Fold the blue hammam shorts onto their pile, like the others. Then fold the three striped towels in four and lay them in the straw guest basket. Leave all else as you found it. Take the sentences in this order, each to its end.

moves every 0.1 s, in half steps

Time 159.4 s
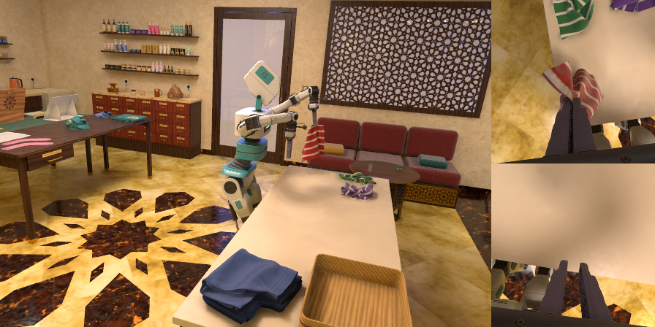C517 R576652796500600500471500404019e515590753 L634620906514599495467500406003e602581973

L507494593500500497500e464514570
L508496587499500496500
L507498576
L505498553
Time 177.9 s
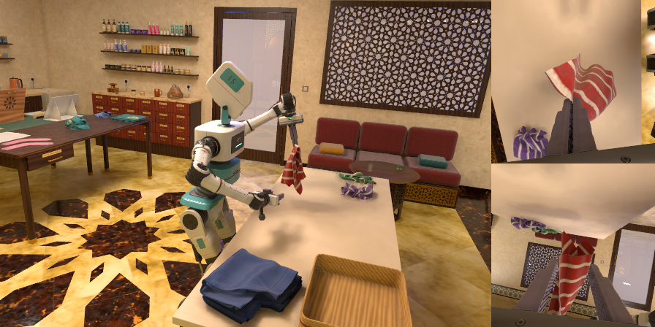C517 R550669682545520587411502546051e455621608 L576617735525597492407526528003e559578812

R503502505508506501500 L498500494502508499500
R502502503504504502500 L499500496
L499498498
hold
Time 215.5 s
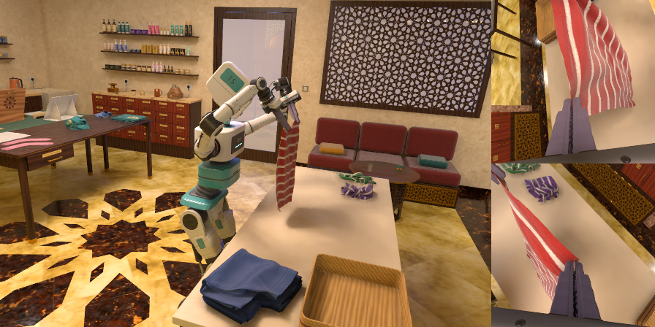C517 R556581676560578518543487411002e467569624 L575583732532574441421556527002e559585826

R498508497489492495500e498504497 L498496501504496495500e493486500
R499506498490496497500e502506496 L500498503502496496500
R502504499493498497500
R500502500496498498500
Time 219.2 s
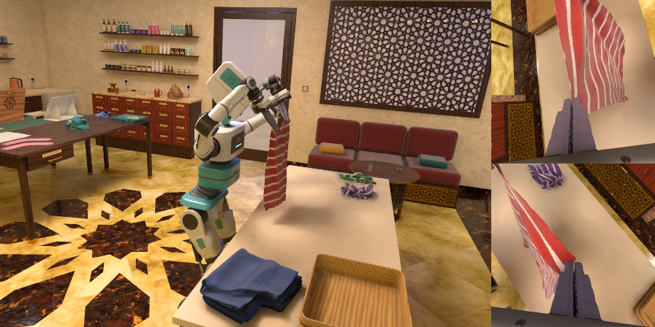C517 R542583680557581513543483411002e463570623 L561584737534579448419553527002e556580827

R467516506501508512500e489490505 L469514515507496507500
R481518501501510512500 L484516509507498507500
R498518497501510509500 L500520503506498505500
R525524490502508506500 L525524494
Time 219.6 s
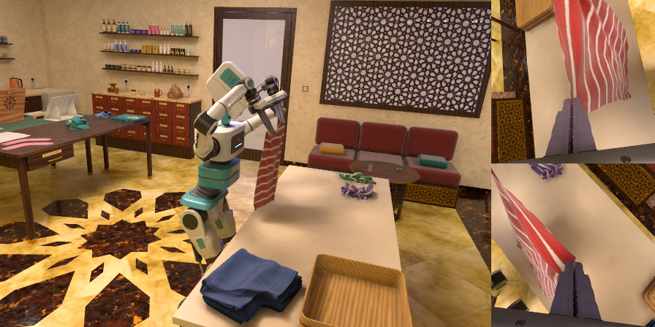C517 R538587681552585510538488408002e462569624 L557587739531582453417548528002e555579826

R544528483503508505500 L545526488
R555530481504508502500 L557528484e510520500
R558530478503508500500 L560530485
R553532482 L554532486
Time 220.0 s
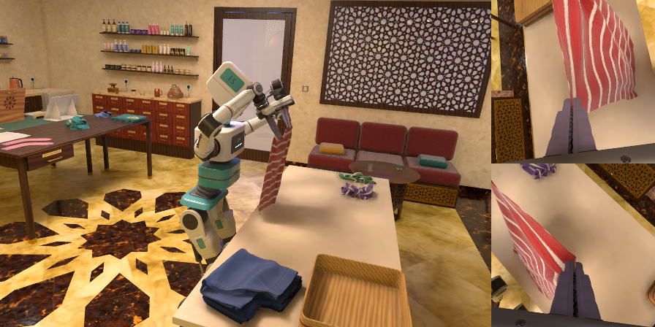C517 R547592678551585511534491406002e467571623 L566592736531583453416547528002e558583826

R549532483 L550532487
R546534482499502498500e513510498 L547534487
R546534482e512510496 L547534487
R544534483499500498500e515512497 L547534487500500497500
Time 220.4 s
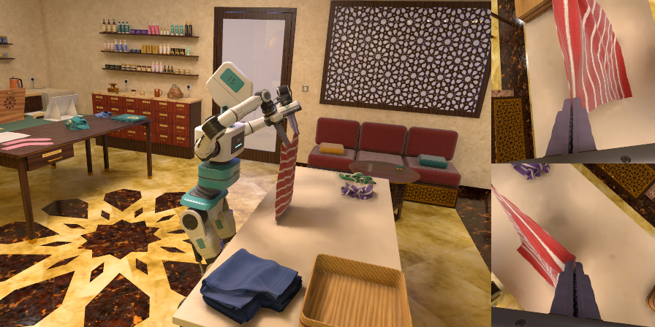C517 R558600674552585510533492406002e471573623 L577600732531583453416547528002e560589825

R544538483 L545536488
R543538484 L545538488
R543538484499502498500 L544538489
R543538484 L544538489499498498500
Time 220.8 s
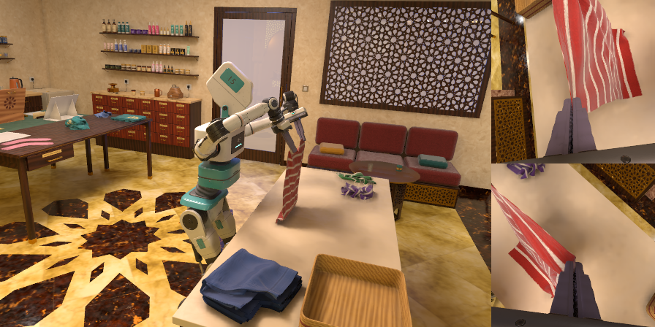C517 R567608671552585510532492406002e475576622 L586608729531583453417548528002e562593824

R543538484498500497500 L544538489
R542540483 L544540489500500497500
R542540483 L544540489500500497500e504516499
R540540484499500498500 L544540489
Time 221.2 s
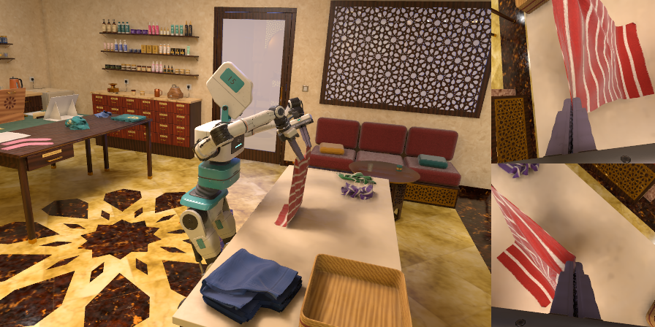C517 R575615668553584510533491406002e479580622 L594615727532582453417549528002e564598823

R541540486498500497500 L542540490499498496500
R540542484e517510503 L542542490
R540542484 L542542490
R538542485498502497500 L542542490499500498500
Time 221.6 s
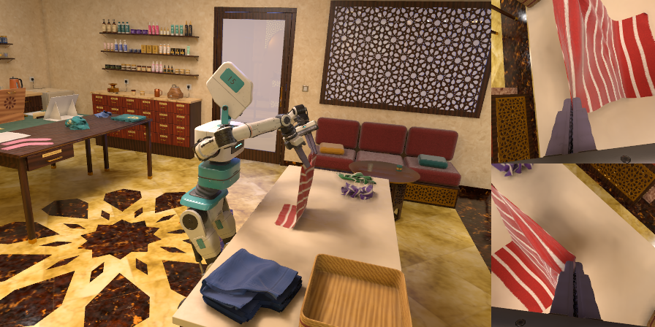C517 R583624666554584510533490406002e483582622 L603624724534581453418550527002e565602822

R538544485 L540542491
R538544485 L537544491500500497500
R536544485499500498500 L537544491499500496500
R536544485 L537544491
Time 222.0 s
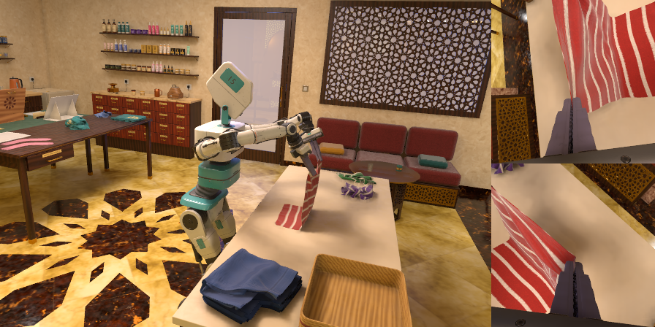C517 R592634663555583509532489406002e488586623 L611634721535581452419551527002e566607820

R534544486 L536544492
R531542488498500497500 L533540494
R526538489 L528538495500498497500
R522532489 L524532495
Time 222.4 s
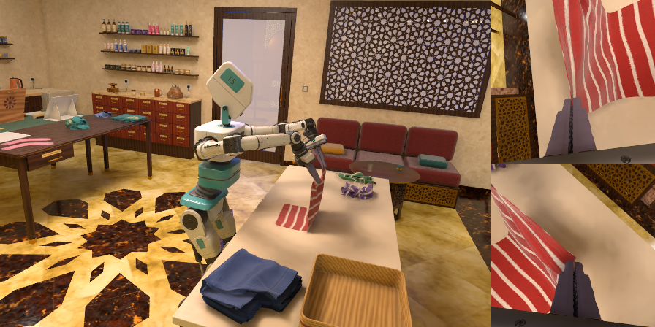C517 R598642661556582509532489406002e492591623 L618642719535580452419552527002e567611818

R519528489 L522528497
R516524491 L518522497
R513518494 L513518498
R508514494e505498504 L510514500
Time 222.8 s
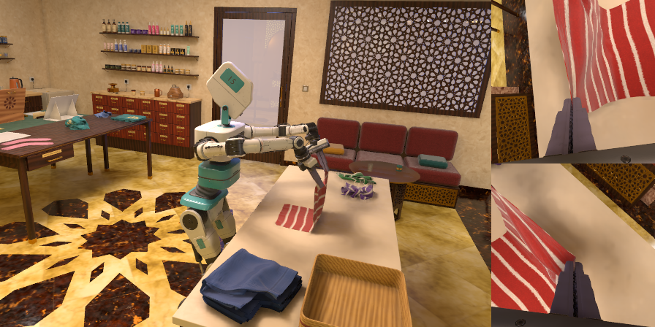C517 R602647659556582509532488406002e494593624 L621647718536580452419552527002e568614816

L508510501499500498500
R502502496
hold
hold
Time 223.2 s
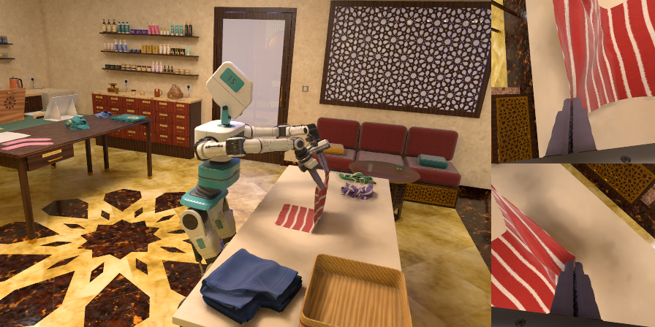C517 R602648659557582509532488406002e495593624 L622648717536579451420553527002e568614817

hold
hold
hold
hold
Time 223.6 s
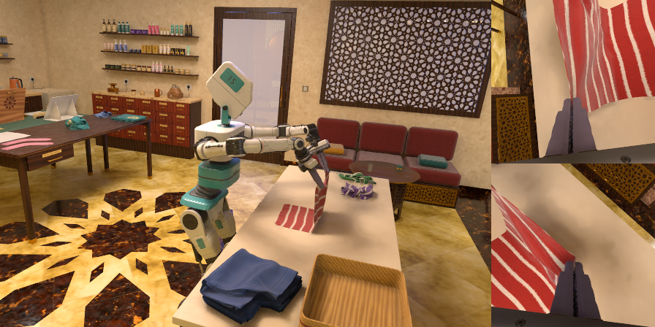C517 R602648659557582509532488406002e495593624 L622648717536579451420553527002e568614817

hold
R502504496 L504504502
R507506495 L509506499502498499500
R514510492500504500500 L515510497503498498500
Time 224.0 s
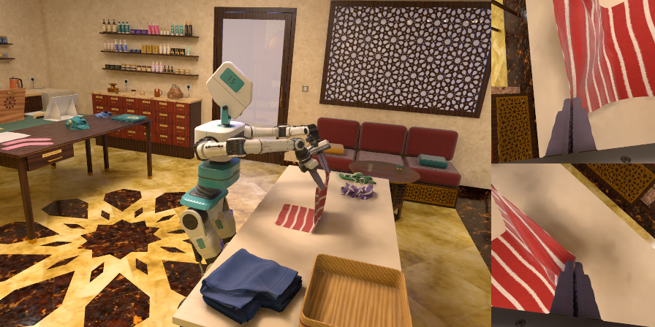C517 R603649659557582509532488406002e495593624 L623649717537580452420553527002e568614816

R520514491 L520514493503498498500
R522518489502504499500 L523518491503498498500
R524522488502506499500 L525522490505496497500
R520524491502506499500 L522524489507494495500e505498477
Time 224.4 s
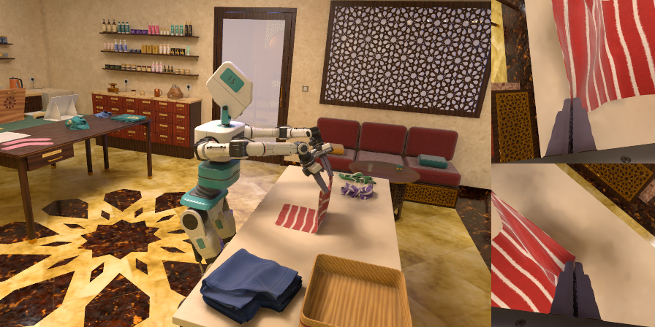C517 R608653657557582508528490405002e498595626 L627653715539580455420554527002e568615812

R517524493503506498500 L516524491507494495500e503496480
R505522497503506498500 L505520497
R491520501 L491520504503498498500
R473518510500502500500 L474518511
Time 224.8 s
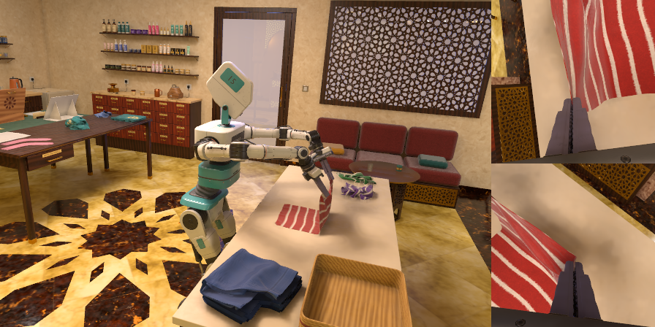C517 R608657656558581508525491404002e499597625 L628657714542581458421555526002e569615810

R458516513 L459516514
R452514515 L450516516
R450516516 L450516516
R453518513497500502500 L454518515
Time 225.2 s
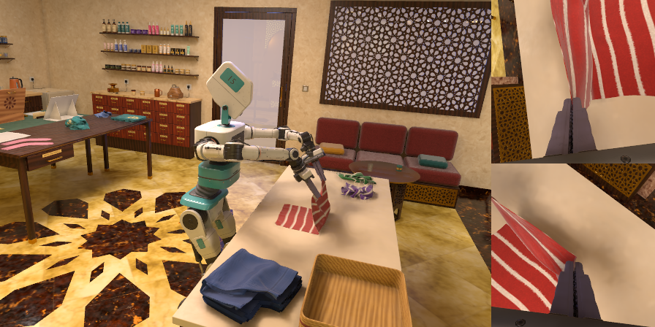C517 R599661660559581508525491404002e492597621 L618660717542581459421555526002e568617816

R458518513494500502500 L459520514
R458518513491498501500e483490493 L459520514500500500500
R458520513491498501500e487490495 L459520514
R459520512493498500500 L460520513
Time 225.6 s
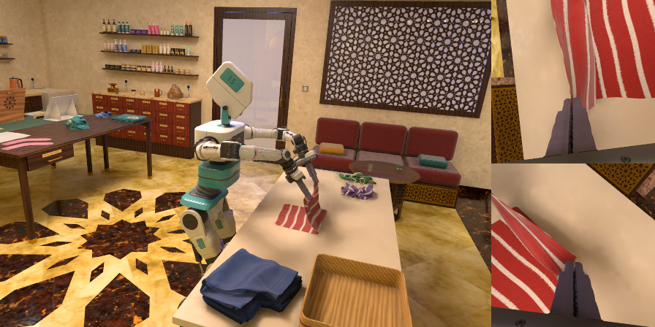C517 R589665663558581504526486405002e489596619 L609665721543580459421555526002e566620822

R461520510493500500500 L462520512500500500500
R462524512491500501500 L462522512
R462524512491498501500 L463524514500500497500e492506520
R464524511494498499500 L465526513e493508517
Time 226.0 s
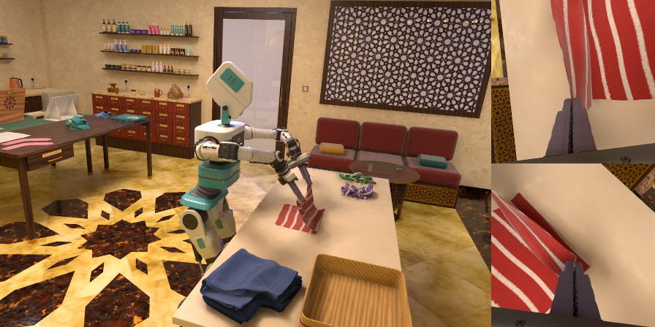C517 R580670666558581500527480406002e487596618 L599670724544580458422556526002e564622826

R465526510496498498500 L465526510498500497500e492512516
R467530509495498496500 L465528510499500496500
R470532509495498496500 L468530513499500496500
R470532509497498495500 L471532511498500494500
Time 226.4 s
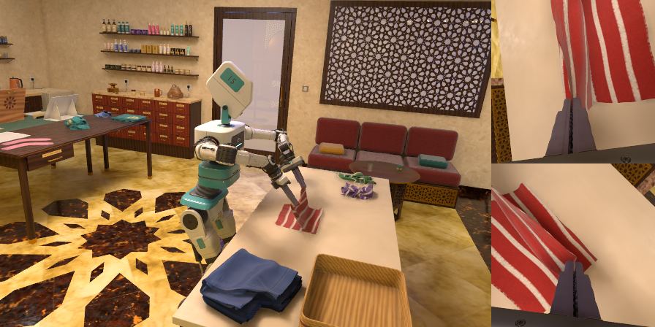C517 R573677668561579498528476407002e485599616 L592677726546578457424559525002e563625830

R469534507497498495500 L470534509498500494500
R469536507497498495500 L470534509499500496500
R471536508497498495500 L473534510499500496500
R474536508497498495500 L475536510498500494500
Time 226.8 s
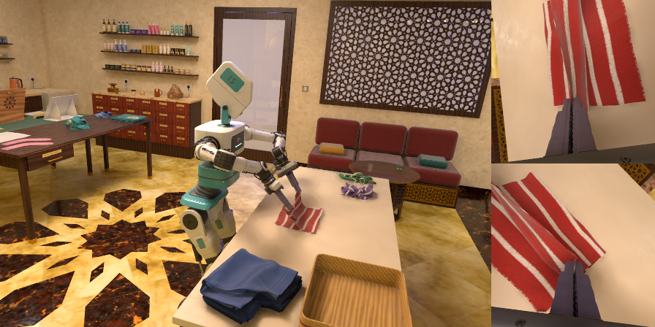C517 R567684670564577497529473408002e483605615 L586684728549575456426563525002e561630832

R476536507497498495500 L477536509498500494500
R476536507497498495500 L477538509
R477538506495498496500e504524499 L479538508499500496500
R479538505e510518503 L480536507
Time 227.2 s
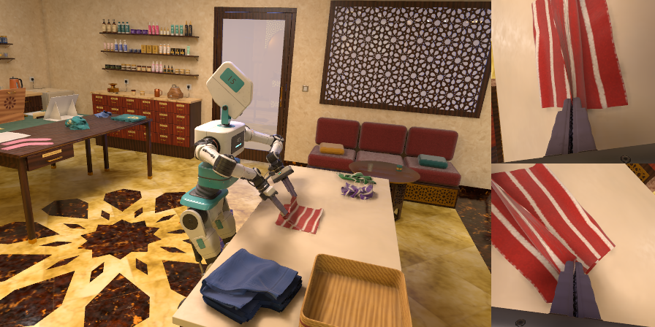C517 R562691672566575497529470409002e483611614 L582691730551573455428565524002e558636834

R483534504496500498500e508520501 L483534507
R485530503 L486530505499500498500
R488528504497498500500 L488528504
R492520503499498498500 L491520504499498498500
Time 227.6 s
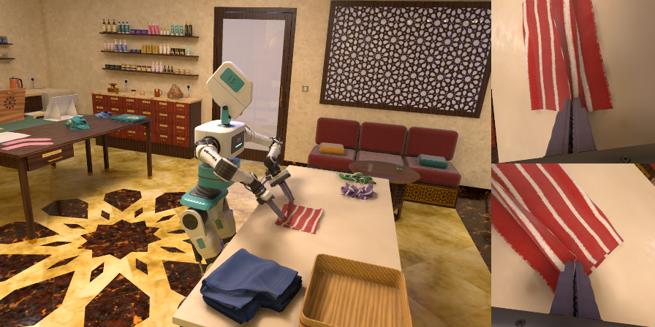C517 R559699673567574496530468410002e484616615 L578699731552572455429566524002e556640835

R493516500e492526499 L492518503
R494512499499500498500e490524497 L497512502500500497500
R497506500e493516497 L498506501
Re497508500
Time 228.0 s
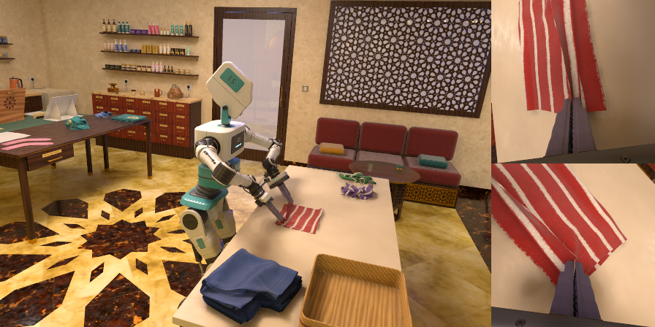C517 R558701673568573496530467410002e483620614 L577701731553572455430567523002e555642835

R500500500498500501500
hold
hold
R499500498500500500528 L501500502500500500524
hold
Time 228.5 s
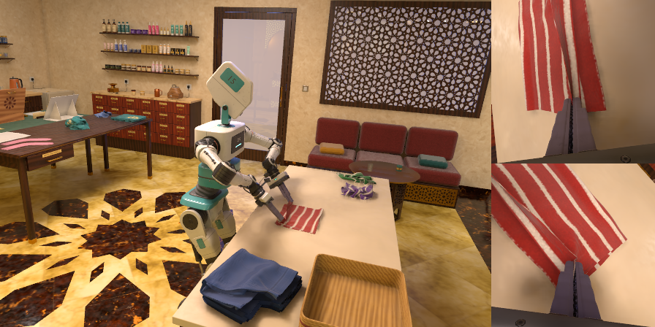C517 R558701673568573496530467411002e483620614 L577701731553572455430567524002e555642835

hold
L500500500
R501500502
hold
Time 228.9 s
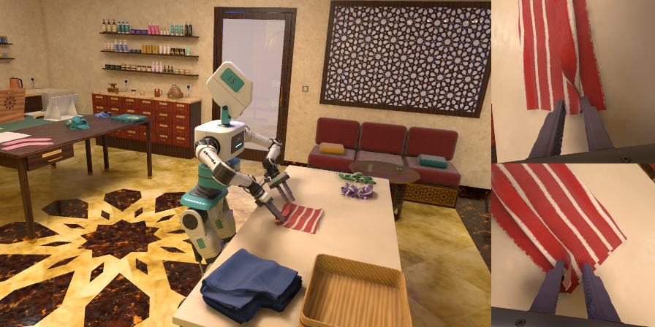C517 R558701673568573496530467411030e483620614 L577701731553572455430567524026e555642835

hold
R500500500
hold
hold
